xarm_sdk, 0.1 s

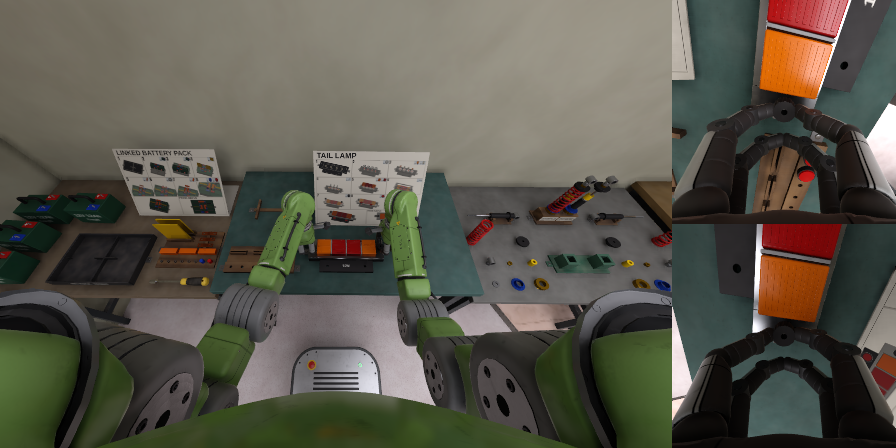R 507 -186 51, 0 0 -100, 99 17 0, 17, tips 19 -16 145, 18 17 146, -18 4 141, -18 -4 142. L 504 107 51, 0 0 -100, -99 -16 0, 17, tips 18 16 146, 18 -17 146, -18 -5 141, -18 4 141. Base. Head 0 57. Camera 104 -1 822, 54 0 -84, 0 -100 0
right.set_servo_cartesian([506.8, -185.8, 50.8, -179.9, 0.2, 99.5])
right.set_gripper_position(113)
right.move_thumb(18.6, -15.9, 145.4)
right.move_index(18.4, 16.9, 145.9)
right.move_middle(-18.4, 4.1, 140.9)
right.move_ring(-18.4, -4.5, 141.6)
left.set_servo_cartesian([503.7, 107.0, 50.7, 179.8, 0.2, -80.5])
left.set_gripper_position(112)
left.move_thumb(18.0, 16.1, 145.7)
left.move_index(18.4, -16.6, 145.7)
left.move_middle(-18.4, -4.7, 141.1)
left.move_ring(-18.4, 4.0, 141.2)
base.move(0.0, 0.0, 0.0)
head.move(-0.1, 56.9)

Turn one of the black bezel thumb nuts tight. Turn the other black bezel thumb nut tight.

right.set_servo_cartesian([506.9, -186.0, 52.1, -180.3, 0.2, 97.0])
right.set_gripper_position(14)
right.move_thumb(18.6, 26.1, 115.4)
right.move_index(18.4, -38.9, 95.5)
right.move_middle(-18.4, -38.1, 101.0)
right.move_ring(-18.4, 38.0, 100.5)
left.set_servo_cartesian([504.7, 106.7, 52.1, 179.7, 0.2, -83.0])
left.set_gripper_position(11)
left.move_thumb(18.1, -26.7, 114.4)
left.move_index(18.4, 38.9, 96.1)
left.move_middle(-18.4, 38.1, 101.3)
left.move_ring(-18.4, -37.7, 101.6)
base.move(-0.1, -0.1, 0.0)
head.move(0.0, 56.8)
